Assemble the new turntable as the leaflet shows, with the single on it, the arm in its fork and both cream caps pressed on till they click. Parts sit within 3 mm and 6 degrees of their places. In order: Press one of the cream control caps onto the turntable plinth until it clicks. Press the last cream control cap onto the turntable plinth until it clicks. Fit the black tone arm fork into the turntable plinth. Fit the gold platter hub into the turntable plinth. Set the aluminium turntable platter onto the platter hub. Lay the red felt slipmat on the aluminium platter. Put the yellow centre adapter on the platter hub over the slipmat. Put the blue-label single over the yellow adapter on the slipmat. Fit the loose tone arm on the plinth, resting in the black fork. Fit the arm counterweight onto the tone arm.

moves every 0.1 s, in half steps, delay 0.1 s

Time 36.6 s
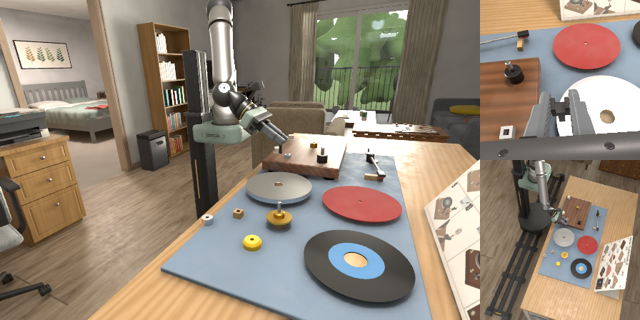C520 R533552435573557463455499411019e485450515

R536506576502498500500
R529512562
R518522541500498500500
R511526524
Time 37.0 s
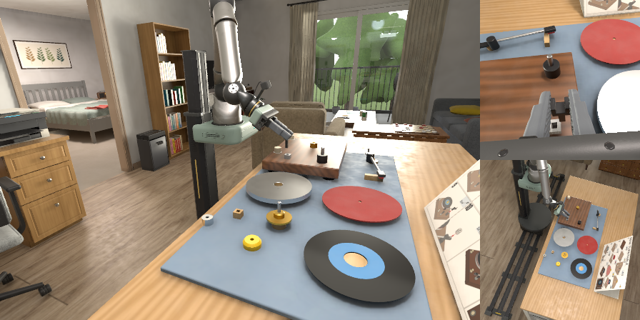C520 R540555449574557464456500410019e487447520

R504518511
R501506504
hold
hold
hold
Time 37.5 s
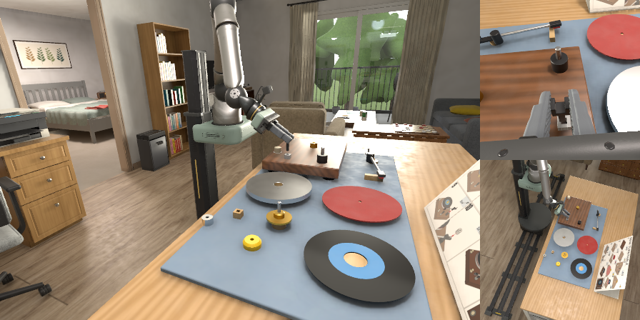C520 R540557450574557464456500410019e487447519

hold
hold
R500500498
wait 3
R502508500500500502500
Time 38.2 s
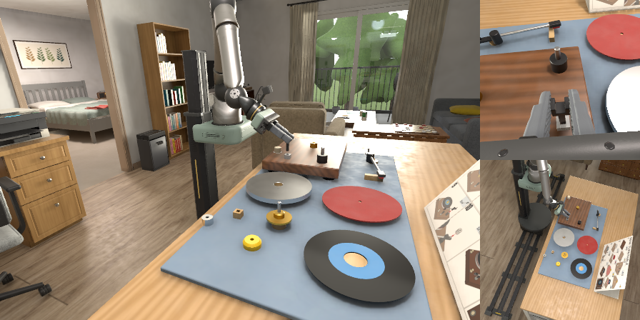C520 R540557450574557464456500410019e487448519

R502516500
R502514498500498502500
R500510498
R500510500
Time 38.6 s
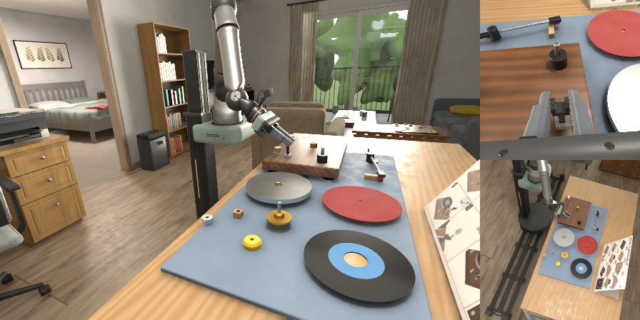C520 R540560450573558465457499410019e488449517

R500512500
R500518500
R500524500
R500512500
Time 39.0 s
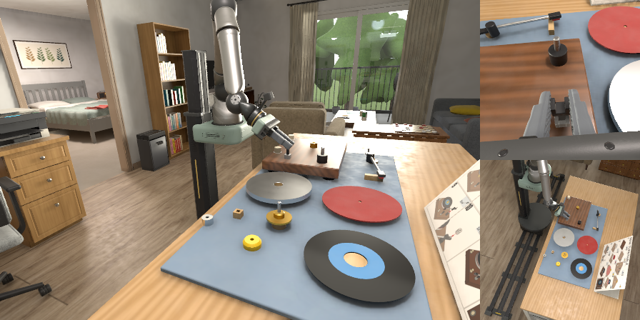C520 R540564450573558465457500410019e488451514

hold
hold
R500500500500500500513
hold
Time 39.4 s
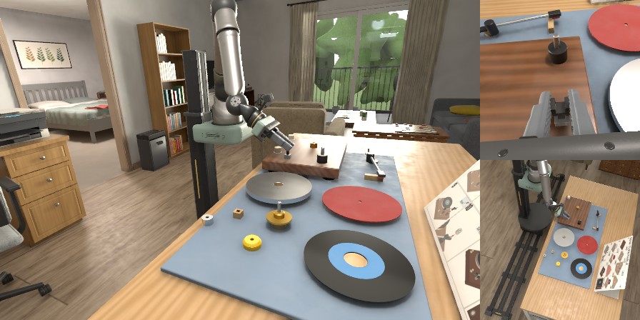C520 R540564450573558465457499410032e488451514

hold
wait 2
R491478504
R481454508
R479432506
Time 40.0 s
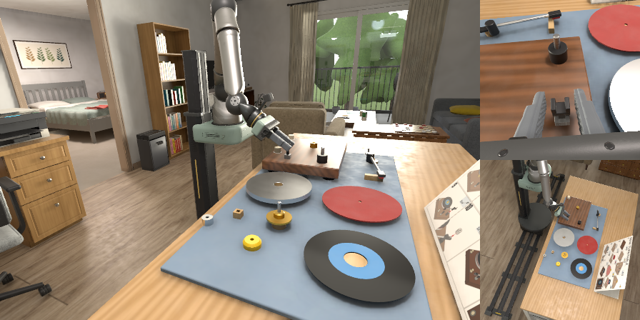C520 R539560450573558465457499410032e487448518

R482424493502502500500
R480442459500510500500
R476472421500516500500
R476492401500520498500
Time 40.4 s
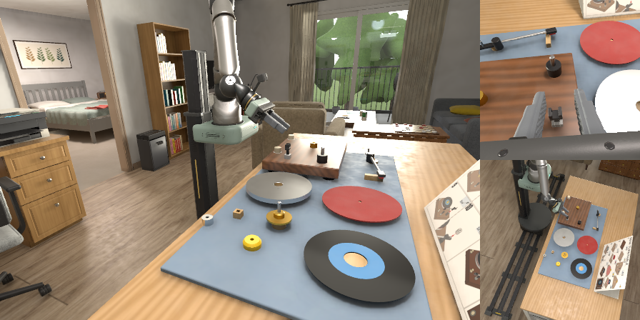C520 R534547445572558461452500412032e486444524

R473498395500522498500
R471498394500522498500
R471500394498522500500
R471502394498522500500
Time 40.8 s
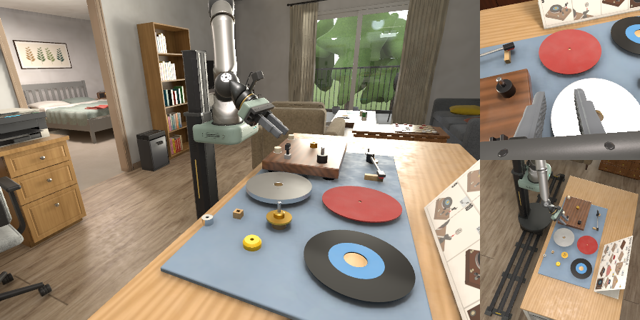C520 R527546418564557449438500422032e486451514

R471502394498524498500
R471506394498526498500
R471510396498528498500
R471518398498522500500
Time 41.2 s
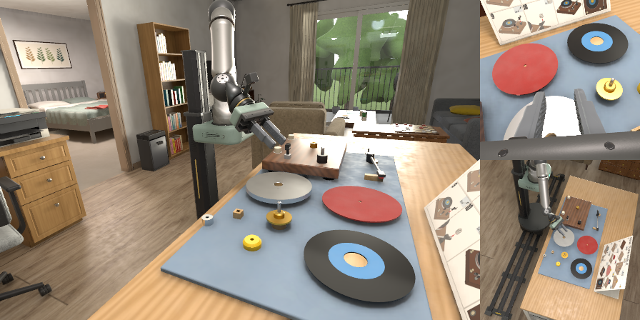C520 R522547398556557439426500433032e487460504

R473528404500514500500
R480544420500512500500
R488556441498512498500
R496554462
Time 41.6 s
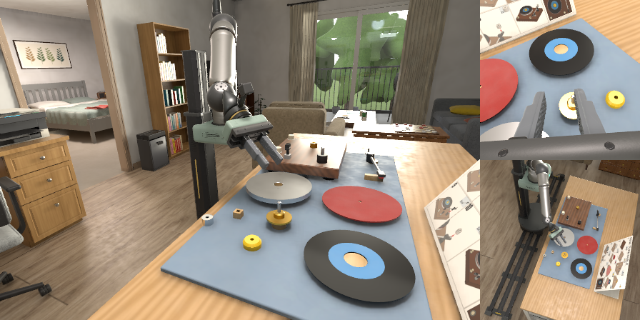C520 R517555379548557433419500442032e488475493

R501542475
R504522487
R502508498
hold
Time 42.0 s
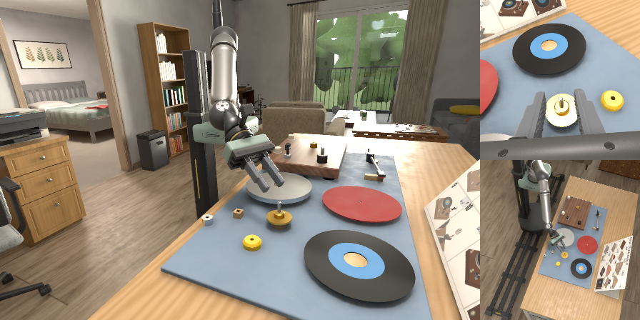C520 R517562374547556432418500443032e488480490

hold
R505514493500500502494
R509528486500500502489
R513534485
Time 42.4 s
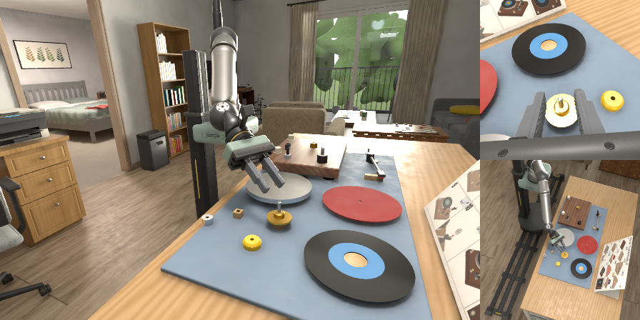C520 R518564373547556432418500443021e489483489

R510528488
R508522490
R508520490
R507518493
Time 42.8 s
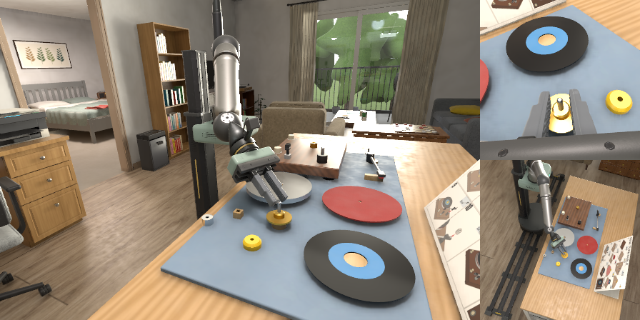C520 R520570370547556432418500443021e490489486

R505516493
R503510495
hold
hold
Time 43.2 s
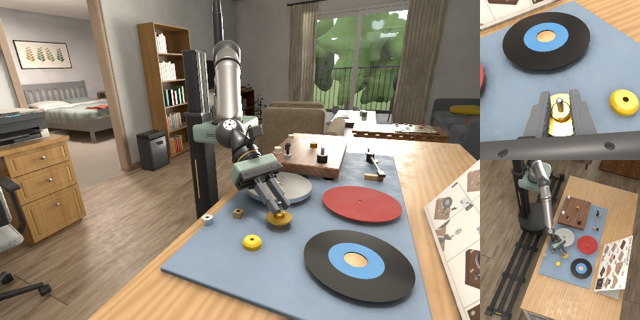C520 R521573369547556432418500443021e490491485

R500500500500500500490
hold
hold
hold
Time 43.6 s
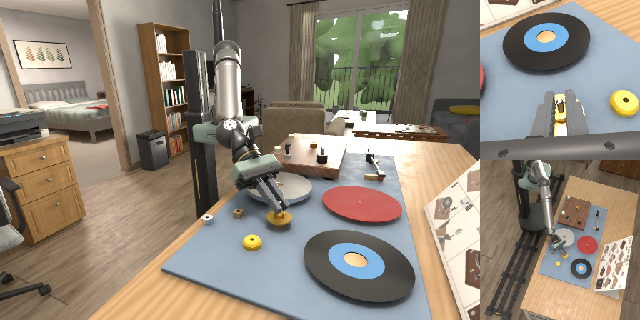C520 R521573369547556432418500443011e490491485

R500500500500500500489
hold
hold
hold
R500478500
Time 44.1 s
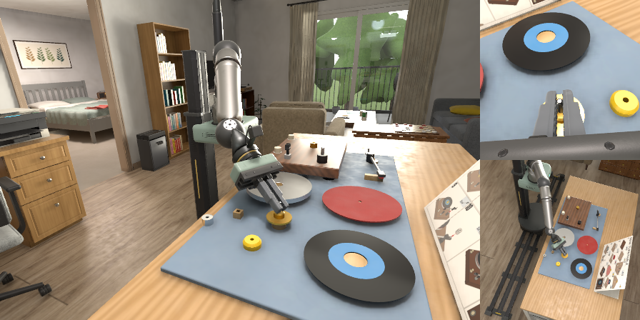C520 R521573369547556432418500443006e490491485

R501456504
R507444517500498500500
R515442534500494500500
R523436553500490500500
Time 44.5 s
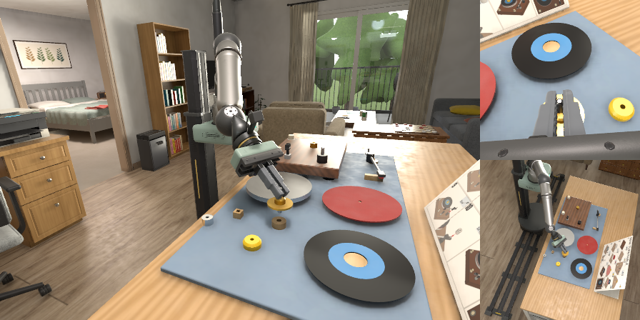C520 R523560374549556433419500441006e491482489

R530432567500488500500
R536442580500490500500
R540458588500490500500
R544470595502484500500
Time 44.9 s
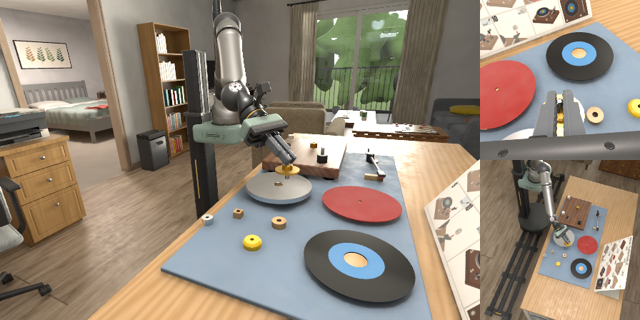C520 R530549390553556436424499435006e491464501

R546480599502478500500
R547488601500476500500
R547496601500476500500
R547498601502478500500
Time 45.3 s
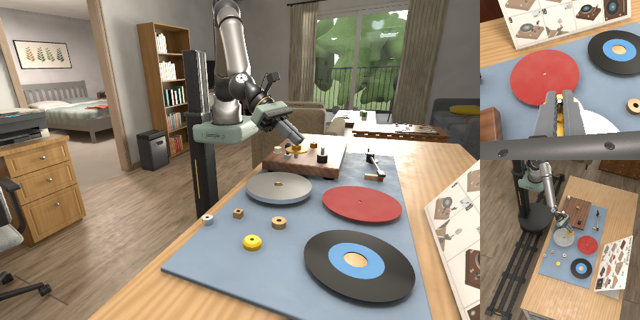C520 R540546412563556446435499424006e491454511

R547500601502480500500
R545502601500480500500
R545502601500480500500
R547500601502480500500
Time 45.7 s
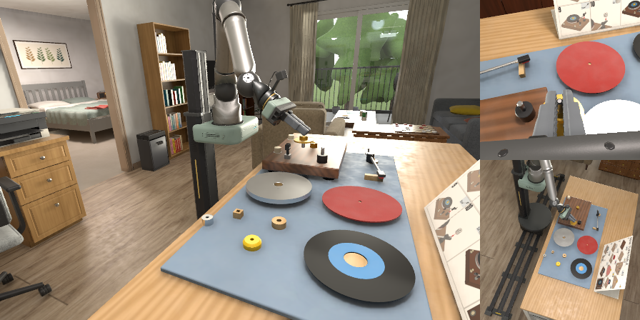C520 R550546434570556456447499415006e492447520

R547500601502480500500
R545500601500480500500
R545500601500480500500
R543502602500480500500
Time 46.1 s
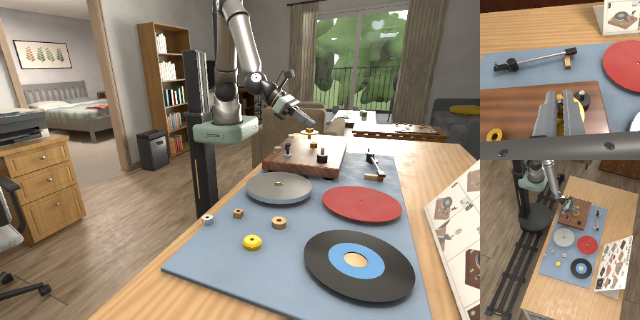C520 R560546457576556467461500408006e494442528

R542502596500480500500
R534504579502482500500
R526510558502488500500
R516520538500494500500
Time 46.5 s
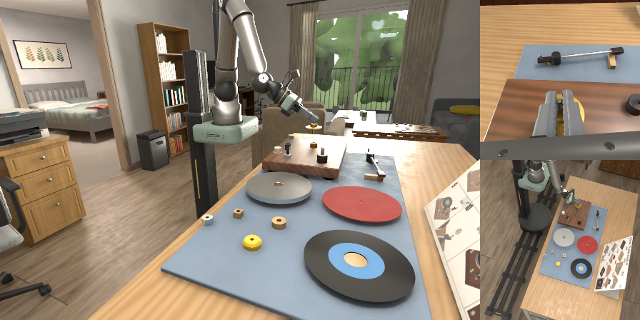C520 R568548475579556477472500404006e496440533

R511526526
R507518513
hold
Re493502495
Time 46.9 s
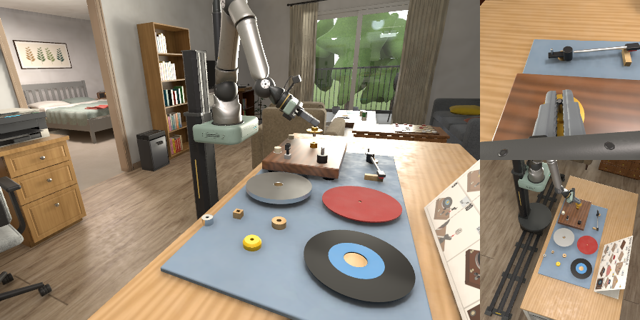C520 R569551478580556478473500404006e498441531

hold
hold
R500516500500500498500
R498530500
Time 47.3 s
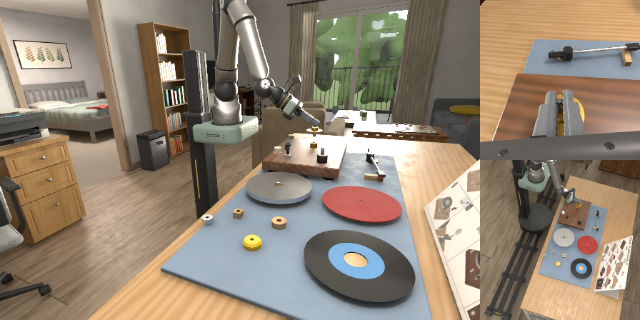C520 R569553478580556478473500404006e497442529

R498528498
R500520500
R500518500
R500518500
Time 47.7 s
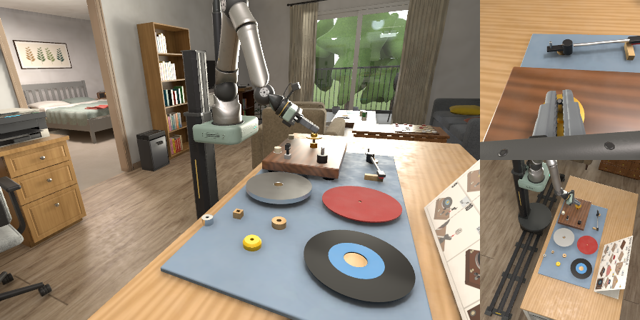C520 R569558478580556478473500404006e499445525

R498518500
R498520500
R498514500
hold
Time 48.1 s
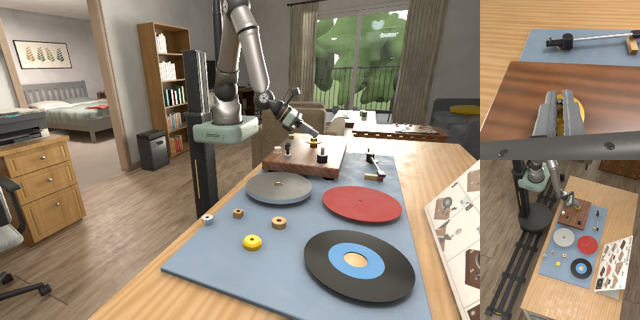C520 R569562478580555478473500404006e500447522

hold
R500502500500500502513
hold
R500500500
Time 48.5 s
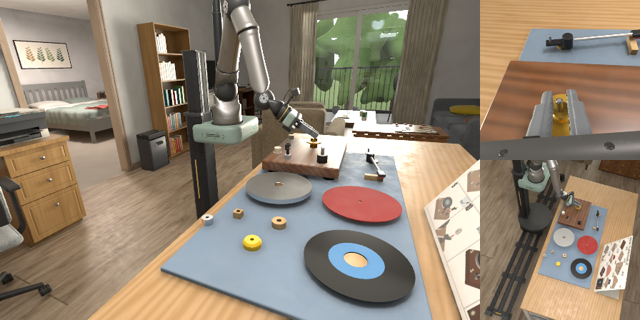C520 R569562478580556478473500404019e500447522

hold
hold
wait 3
R488480502
R476454505
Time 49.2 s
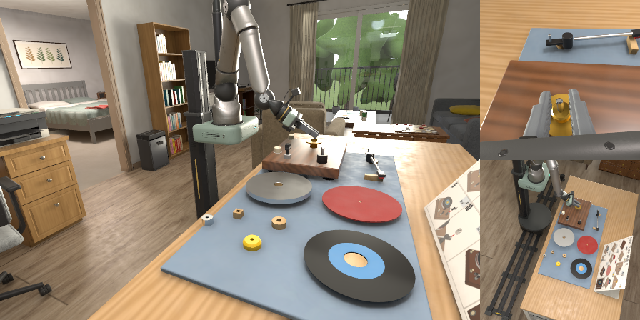C520 R569561478580556478473500404019e499446524

R472430504
R475422497498500500509
R473444485487500505500
R467476476476498511515
